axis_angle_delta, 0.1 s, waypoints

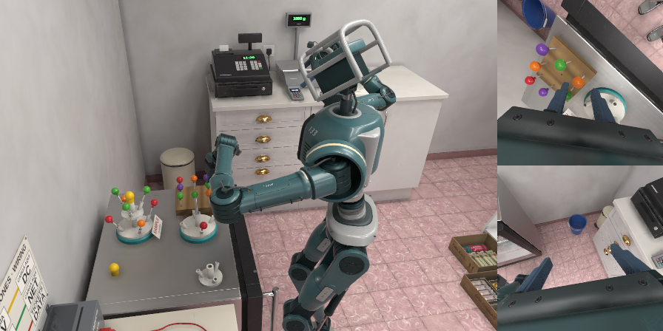R 203 -577 348, 66 -9 -75, 18 -94 27, 110. L 465 41 124, 30 -15 -94, -67 67 -32, 42. Base. Camera 111 1180 943, 16 -84 -53, -98 -20 1

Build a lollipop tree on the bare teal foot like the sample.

right position: 0.0 0.0 0.0
left position: 0.7 -0.3 0.0; rotation: 0.47 -0.86 0.20 0.2
base: 0.0 0.0 0.0
